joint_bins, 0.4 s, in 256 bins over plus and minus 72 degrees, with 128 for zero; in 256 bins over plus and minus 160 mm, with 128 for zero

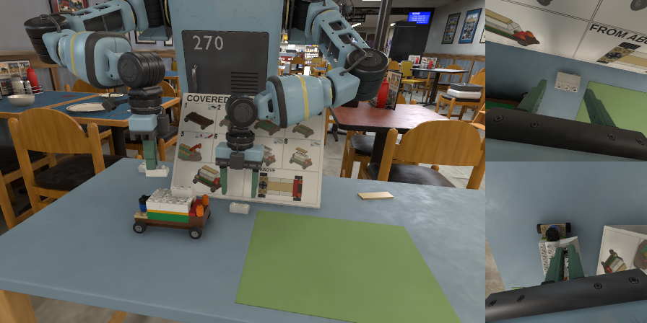R joints 85 31 -91 99 -108 82 -29, 443 -121 143, -1 0 -100, -99 -14 1, 9. L joints 74 25 -94 98 -121 78 72, 390 78 56, 1 0 -100, 10 100 0, 66. Torso joints 486. Base. Camera 1044 137 401, -92 -7 -37, -9 100 2

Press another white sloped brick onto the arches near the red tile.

127 119 130 116 128 129 141 0 127 128 128 127 127 127 128 152 128 128 128 128
